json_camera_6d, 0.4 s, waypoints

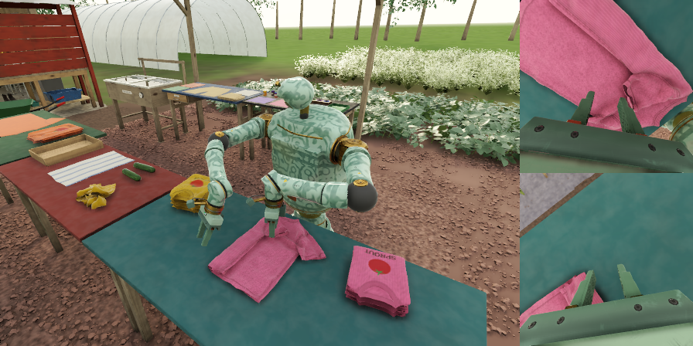R -215 247 1016, -35 90 25, -50 -41 76, 40. L 51 217 1039, 1 88 48, 19 -47 86, 43. Base. Camera 786, -2 -88 -48
{"right": {"position": [-0.215, 0.247, 1.016], "rotation": [-0.790, -0.145, -0.596, -0.502, -0.406, 0.763], "gripper": 0.040}, "left": {"position": [0.051, 0.217, 1.039], "rotation": [-0.981, -0.084, 0.173, 0.192, -0.472, 0.860], "gripper": 0.043}, "base": [0.000, 0.000, 0.000]}

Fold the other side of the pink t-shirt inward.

{"right": {"position": [-0.217, 0.255, 1.006], "rotation": [-0.783, -0.169, -0.599, -0.494, -0.415, 0.764], "gripper": 0.040}, "left": {"position": [0.038, 0.214, 1.051], "rotation": [-0.976, -0.099, 0.194, 0.217, -0.477, 0.851], "gripper": 0.043}, "base": [0.000, 0.000, 0.000]}
